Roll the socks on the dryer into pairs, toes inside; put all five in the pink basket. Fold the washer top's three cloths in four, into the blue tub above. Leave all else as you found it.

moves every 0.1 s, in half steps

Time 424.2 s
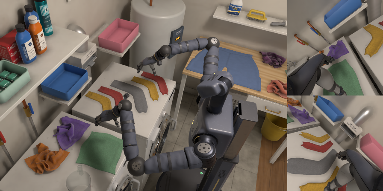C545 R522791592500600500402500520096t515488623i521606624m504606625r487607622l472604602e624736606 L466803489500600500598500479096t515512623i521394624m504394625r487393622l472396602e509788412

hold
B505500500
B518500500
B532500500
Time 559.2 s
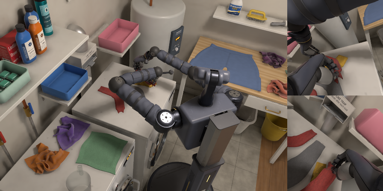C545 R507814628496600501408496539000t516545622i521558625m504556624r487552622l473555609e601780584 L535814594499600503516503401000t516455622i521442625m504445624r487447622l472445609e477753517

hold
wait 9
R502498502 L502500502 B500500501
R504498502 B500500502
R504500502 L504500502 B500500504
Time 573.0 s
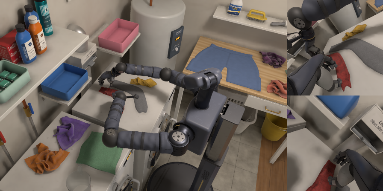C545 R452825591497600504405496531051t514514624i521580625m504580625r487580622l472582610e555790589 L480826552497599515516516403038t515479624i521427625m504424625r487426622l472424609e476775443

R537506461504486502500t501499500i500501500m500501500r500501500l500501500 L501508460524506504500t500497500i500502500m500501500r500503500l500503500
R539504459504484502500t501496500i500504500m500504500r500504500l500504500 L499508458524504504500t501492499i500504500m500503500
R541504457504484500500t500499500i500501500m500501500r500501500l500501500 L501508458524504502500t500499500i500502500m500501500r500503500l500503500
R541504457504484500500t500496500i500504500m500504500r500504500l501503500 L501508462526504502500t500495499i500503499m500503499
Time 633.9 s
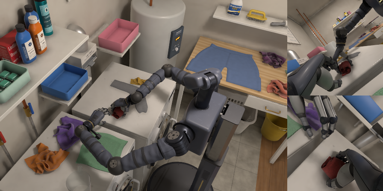C545 R477840542494600502407493537064t515508625i521587626m504586625r487586621l472586609e557785592 L459826517535575556460567437041t515481624i521425626m504425626r487425622l472422610e483803421

R500502500502500504500t500509500i500492500m500492500r500492500l500494500
R500502500502500504500t500509500i500489500l500495500
R500502500t500509500i500488500m500492500r500492500l500493500
R502502500502500504500t500509500i500490500m500490500
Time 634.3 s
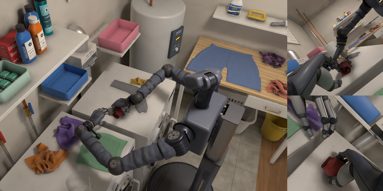C545 R477840542491600504408490537046t515516625i521575626m504578625r487578621l472578609e557785592 L459826517535575556460567437041t515481624i521425626m504425626r487425622l472422610e483803421

Rt500511500i500492500r500492500l500492500
Rt501512499i500494500m500493500r500490500l500495500
R498504502500500502500t501506499i500494500m500494500r500495500l500495500
Rt500506500i500494500m500494500r500495500l501495500
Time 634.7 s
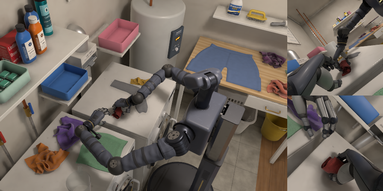C545 R477840542489599504408488537027t515526625i521567626m504568626r487568621l472571609e557785593 L459826517535575556460567437041t515481624i521425626m504425626r487425622l472422610e483803421

R500502500t500505500i500495500m500494500r500495500l501495500
Rm500495500l500495500
Rt500504499i500497499m500498499r500493500l500493500
Rt501509498i500494499m500497499r500492500l500492500
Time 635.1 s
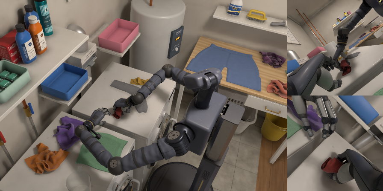C545 R477840542489599504408488537020t515528625i521563626m504563626r487562622l472564609e558785593 L459826517535575556460567437041t515481624i521425626m504425626r487425622l472422610e483803421

Rt501510498i500493499
R500494500
R502482500m500498499e498486500
R502468500r500498500l500498500e498478502
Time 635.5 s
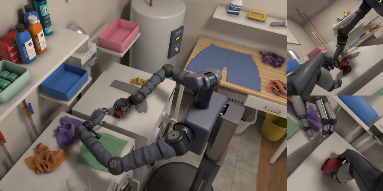C545 R477838542489599504408488537014t515532624i521560626m504562625r487556622l473558609e557784593 L459826517535575556460567437041t515481624i521425626m504425626r487425622l472422610e483803421

R502460500t500504499m500498500e498476502
R502460500i500497499e498476502
R502466500t500503499
R502478500r500498500l500499500
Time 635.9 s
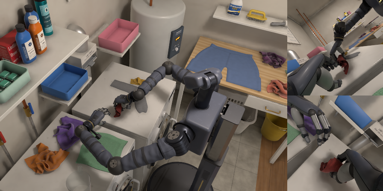C545 R478830542489599504408488537014t515531624i521559626m504561626r487555622l472556609e557779593 L459826517535575556460567437041t515481624i521425626m504425626r487425622l472422610e484803421

R500488500t500503499
Rt500503500
R500500500
hold
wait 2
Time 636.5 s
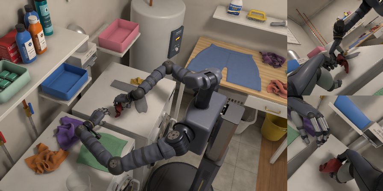C545 R478829542489599504408488537015t515530625i521559626m504561625r487554622l472555609e557779594 L459826517535575556460567437041t515481624i521425626m504425626r487425622l472422610e484803421

hold
R500486506500502502500 L504494500498494500500
R501468512i500499500r500503500l500503500 L508490499496490502500
R501454518502502504500i500501500r500506500l500506500 L512484499496486504500
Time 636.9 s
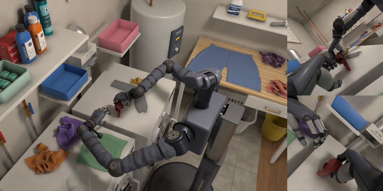C545 R478824544488599505408487538015t515530625i521560626m504561625r487555622l472557609e558777594 L460825518532576557463565434041t515481624i521425626m504425626r487425622l472422610e484803418

R502446522502502506500 L512480501494482504500
R502442526502504506500t500505499i500499499l500504500 L514478499490480505500
R502444532502504504500m500498500e515466515 L516476501490476505500e502488476
R501448538502504504500t500506499 L516474501490474503500e507470455
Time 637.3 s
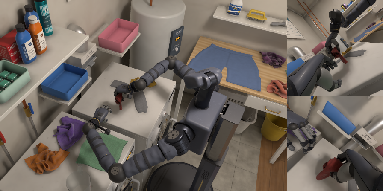C545 R478812550484598507410483540014t515532625i521561626m504561626r487560622l472562609e561771597 L463820518520581556473559424041t515481624i521425626m504425626r487425622l472422610e486800409

R500450548502506506500t501506499i500498499 L518474499488474503500e501450454
R498452560505508508500i500497500 L518474499488474503500e501454462
R495448571505510510500t501506499m500497499 L516472503488474503500
R494448581505510508500i500496499 L516474503488474503500
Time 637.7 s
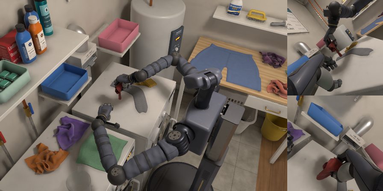C545 R477801564479597511414476545013t515533625i521561626m504561626r487560622l472562609e567767602 L466814518507586550488551415041t515481624i521425626m504425626r487425622l472422610e486790400

R494448587505510508500m501497498e536480521 L516476501490476501500
R495450589505510510500t501506498e536478519 L514478501492480501500
R493450591505510510500i499496499m500497498 L512480501492482501500
R493456589505512508500t501506498 L510486501494486498500
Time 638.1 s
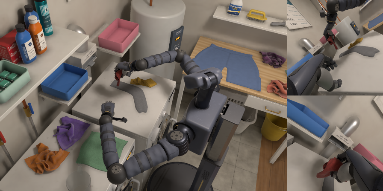C545 R475789585474595516420469551012t515533625i521560626m504560625r487560622l472562609e575763607 L469810518499589545501545411041t515481624i521425626m504425626r487425622l472422610e486781397

R492458583505512508500t501506498 L506490502496490498500
R493464573506510506500m500497499
R495468563504506506500t501507498 L500498498498498500500
R496476550504506506500 L500500498
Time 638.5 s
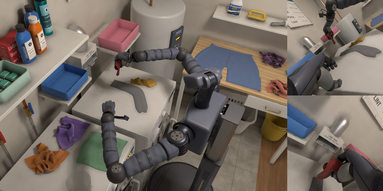C545 R473782601471593521425464555011t514533624i521560626m504560625r487560622l472562609e579761608 L469809518498590544505544410041t515481624i521425626m504425626r487425622l472422610e486778397

R499482536
R499490518502502502500t502507499e502492500
Rm501496499e502494500
Ri500496498
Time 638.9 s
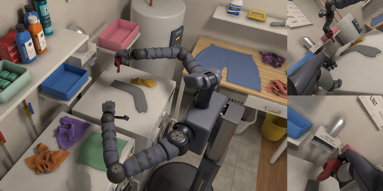C545 R473780604470593523426462556011t514534625i521560626m504560625r487560622l472562609e580760609 L469809518498590543505543410041t515481624i521425626m504425626r487425622l472422610e486779397

hold
hold
Rt502508498i500496499 L500500502
R502500502 L500500504 B500500501
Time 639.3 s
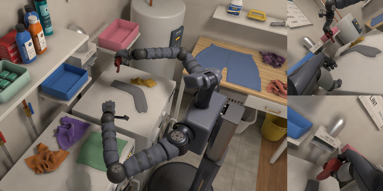C545 R473780604470593523426462556011t515534625i521560625m505559625r487560622l472562609e580760609 L469809518498590543505543410041t515481624i521425626m504425626r487425622l472422610e486779397

R504500504500502500500m499497499 B500500503
R504500504 L502500504500502500500 B500500506
R504500504i500495499 L502500504 B500500508
R509500507500502500500 L503500508 B500500509
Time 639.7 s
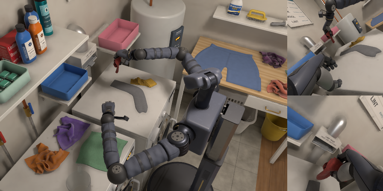C545 R472780603470593523425462555011t515534625i521560625m504559626r487560622l472562609e579760609 L469809516497590543506543410041t515481624i521425626m504425626r487425622l472422610e487779397

R513500511m500497498 L505500512500502500500 B500500511
R515500517500504500500t502508497 L507498516500504500500 B500500513
R517498519500504500500m501497498 L505498520500504500500 B500500514
R522498520500506500500 L506500522502506500500 B500500515
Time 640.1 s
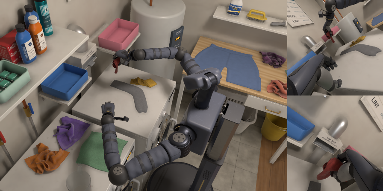C545 R470780601470593522425462554010t515534624i522559626m504559625r487560622l472562609e577761609 L468809515497590543507543410041t515481624i521425626m504425626r487425622l472422610e488779395

R526500524500506500500 L508500525502506500500 B500500517
R526500526500506500500m500497499 L508500527500506500500 B500500518
R528500530500506500500i499495498e525498510 L508498529500506502500 B500500519
R530500530500506500500t501508498e531494512 L508498531500506500500 B500500520
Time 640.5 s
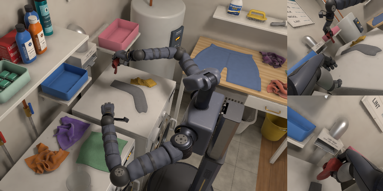C545 R469780600469593522424462553010t515534624i521559625m504559625r487560622l472562609e575761610 L468809514496590544507544410041t515481624i521425626m504425626r487425622l472422610e490780395

R532498532500508500500 L510500533500508500500 B500500521
R535498536500508500500i499496499 L511500535500508500500 B500500522
R537500537500508500500 L511500537500508500500e484498533 B500500523
R537500537500510498500t502509498 L513500539500508500500 B500500523
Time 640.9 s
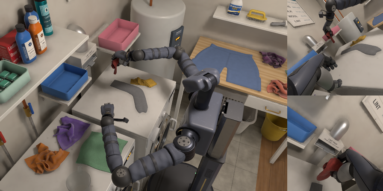C545 R468780599469593522424462553010t515534624i520560625m504559625r487560622l472562609e574762612 L468809513496590544508544410041t515481624i521425626m504425626r487425622l472422610e492781394

R539500539500510500500m500497499 L513500541500508500500 B500500523
R539500539500508500500 L511500541500508500500 B500500524
R539500541500508500500 L511500541500508500500 B500500524
R539500541500510500500m500496499 L513500541500510500500 B500500523
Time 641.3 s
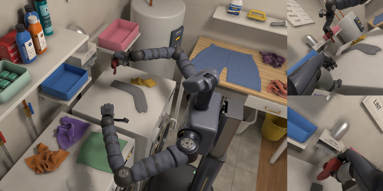C545 R468780599469593522424462552010t515534624i520560626m504560625r487560622l472562609e572763613 L468809512496590543509543410041t515481624i521425626m504425626r487425622l472422610e494782394

R541500541500510500500 L513500543500510500500 B500500523
R541500541500510498500t501508498i500495498 L513498543500510500500 B500500523
R539500541500510498500m501497499 L511500541500508502500e487502537 B500500522
R539498539500508500500 L511500541502508500500e487500537 B500500521
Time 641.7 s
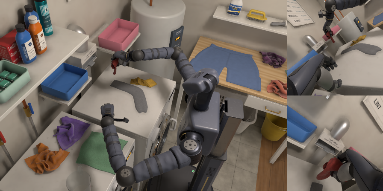C545 R468780599469593522424463553010t515534624i521559625m504559625r487560622l472562609e571764614 L467809513496590543508543410041t515481624i521425626m504425626r487425622l472422610e497783396

R539498537500508500500i500495499 L513500539502508500500e488500533 B500500521
R537500537500508500500 L511500537500508500500 B500500520
R535500536500508500500 L511498537500508500500 B500500518
R533500536500508500500 L511500535500508500500 B500500517
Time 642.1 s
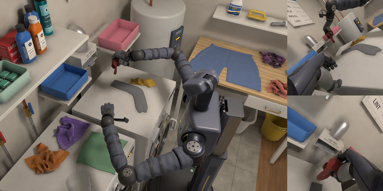C545 R469780600469593522424462553010t515534624i521559626m504559626r487560622l472562609e571765615 L468809513496590544508544410041t515481624i521425626m504425626r487425622l472422610e499783397

R531500534500508500500 L510500533500508500500 B500500516
R530500530500508500500t502509498i500495498 L508500531500506500500 B500500514
R528500526500506500500 L508500529500506500500 B500500512
R526500524500506500500 L508500525500506502500 B500500511
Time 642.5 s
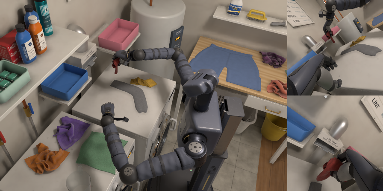C545 R470780601469593522425462554010t515534625i521559625m504559626r487560622l472562609e572767615 L468809515497590544507544410041t515481624i521425626m504425626r487425622l472422610e500785399

R522500522m499497499 L508500521500504502500 B500500510
R517498519500504500500 L505498520500504500500 B500500508
R517498517500504498500 L505498516500504500500 B500500506
R513500513500504500500m500497498 L505500514 B500500504
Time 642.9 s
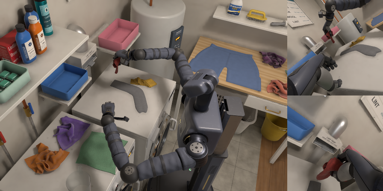C545 R471780602470593522425463554010t515534625i521559625m503559626r487560622l472562609e573767615 L469809516497590543506544410041t515481624i521425626m504425626r487425622l472422610e501785401

R511500511t501509497 L503500512500502500500
R509498509500502500500m501497498 L503500510
R506498506 L503500508500502500500
R504500504500502500500i500494499 Le498492502
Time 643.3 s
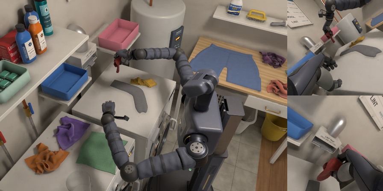C545 R473780604470593522426462555010t515535624i521560625m504560625r487560622l472562609e574768616 L469809517497590543505544410041t515481624i521425626m504425626r487425622l472422610e501785403

hold
R502500500t502508498
Ri499494498
hold
hold
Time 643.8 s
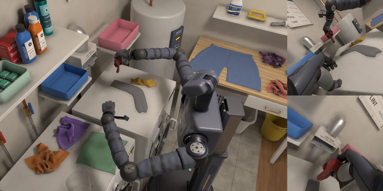C545 R473780604470593523426462556010t515534625i521559626m504560625r487560622l472562609e575768616 L469809517497590544505544410041t515481624i521425626m504425626r487425622l472422610e501784403

Ri499495498m500496499
R500492500e500492500 L500492500e500492500
R500478500e500478500 L500478500e500478500
R502464498t501509497e500466500 L500462500e500464500
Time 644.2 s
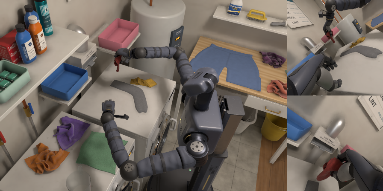C545 R473777604470593523426462556010t515534625i521559625m504559625r487560622l472562609e575765616 L469806518498590543505544410041t515481624i521425626m504425626r487425622l472422610e501782403

R502452498m500497499e498458500 L502452500e500456500
R500446500e498454500 L502448500e500452500
R500450500e498456500 L500452498e500454500
R500454500e500456500 L500454498e500456500
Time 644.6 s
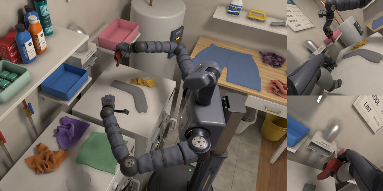C545 R473766604470593523426463556010t515534624i521559625m504559625r487560622l472562609e574756616 L469794517497590544505544410041t515481624i521425626m504425626r487425622l472422610e501772403

R500456500t502509498e500456500 L500454500e500456500
R500458500e500456500 L500458500e500458500
R500460498e500458500 L500462500e500460500
R500468498i500495498e502462500 L500470500e500464500
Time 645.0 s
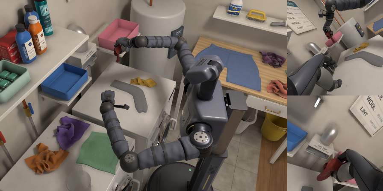C545 R473756604470593523426462556010t515534624i521559625m504559625r487560622l472562609e574746616 L469785518497590544505544410041t515481624i521425626m504425626r487425622l472422610e501762403

R500484500e504474502 L500482500e502476500
hold
Rt502509497
hold
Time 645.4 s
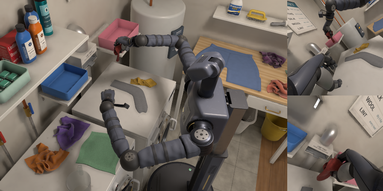C545 R473755604470593523426462556010t515534624i521559625m504559625r487560622l472562609e575743616 L469784518497590543505544410041t515481624i521425626m504425626r487425622l472422610e501759403

hold
Ri499495499
hold
hold
Rm501497498
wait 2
Ri500495498
R502494504t502508498m500497499
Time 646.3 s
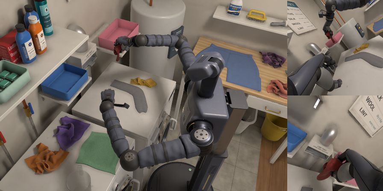C545 R473755604470593523426462556010t515535624i521559625m505560625r487560622l472562609e575743616 L469784518497590544505544410041t515481624i521425626m504425626r487425622l472422610e501759403

R502482522
R501470544502502502500
R500460560502504504500
R499456570502504504500
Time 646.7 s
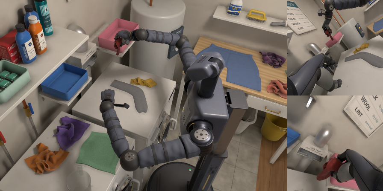C545 R473748615469592524428461557010t515534624i521559625m505560625r487560622l472562609e576742616 L469784518497590544505544410041t515481624i521425626m504425626r487425622l472422610e501759403

R498462576502504502500
R498472578502504502500m499496499
R494482581
R492490583500502502500
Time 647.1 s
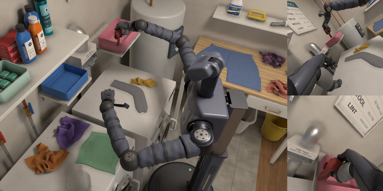C545 R472743633469592525429460558010t515534624i521559625m503559625r487560622l472562609e577742616 L469784518497590544505544410041t515481624i521425626m504425626r487425622l472422610e501759403

R490498585
R488500585502504500500i500495499
R488502585m501497499
R486502587
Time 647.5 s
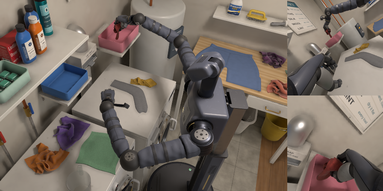C545 R469743652470592526430460559010t515534624i521559626m504559625r487560622l472562609e574742616 L469784518497590544505544410041t515481624i521425626m504425626r487425622l472422610e501759403

R486500587500502502500e473488494
R486502583
R486500577
R487502569502502500500
